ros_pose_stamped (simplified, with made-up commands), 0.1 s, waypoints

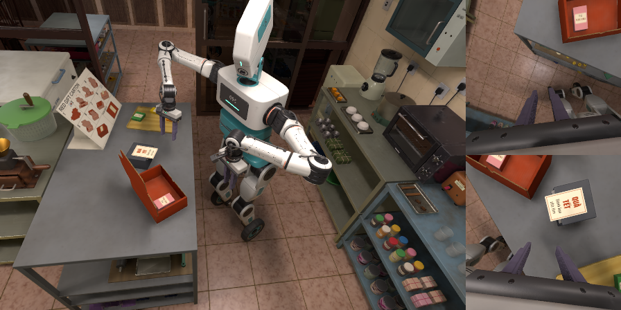R 376 -231 120, 13 5 -99, 37 -93 0, 65. L 341 250 186, 0 0 -100, 0 -100 0, 30. Base. Camera 828 751 1073, -49 -50 -71, -78 62 9
right_pose: {position: {x: 0.3761, y: -0.2315, z: 0.1196}, orientation: {x: -0.979, y: -0.190, z: -0.068, w: 0.012}}
right_gripper: {position: 0.0646}
left_pose: {position: {x: 0.3410, y: 0.2497, z: 0.1856}, orientation: {x: 1.000, y: -0.001, z: 0.000, w: 0.002}}
left_gripper: {position: 0.0301}
base: {forward: 0.0000, left: 0.0000, turn_left: 0.000}

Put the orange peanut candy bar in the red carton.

right_pose: {position: {x: 0.3121, y: -0.3384, z: 0.1020}, orientation: {x: -0.965, y: -0.257, z: -0.057, w: 0.011}}
left_pose: {position: {x: 0.3408, y: 0.2496, z: 0.1855}, orientation: {x: 1.000, y: 0.003, z: 0.004, w: -0.001}}
